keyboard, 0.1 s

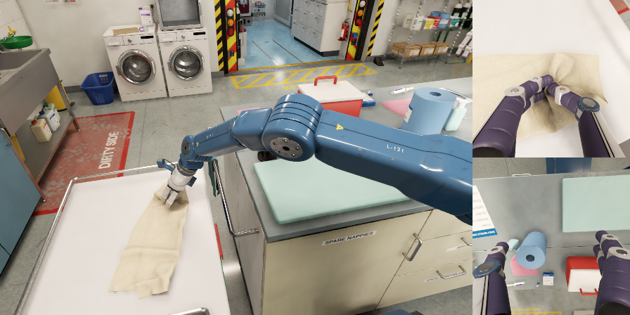R 741 254 855, 0 100 0, -98 0 -21, 126, tips 0 -75 146, 12 74 147, -12 74 147. L -233 618 628, -50 86 9, 27 6 96, 0, tips 0 3 145, 12 -5 148, -12 -14 145. Camera 676, -2 59 80, 100 3 0

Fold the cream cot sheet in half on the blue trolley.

L> d1 f1 s2
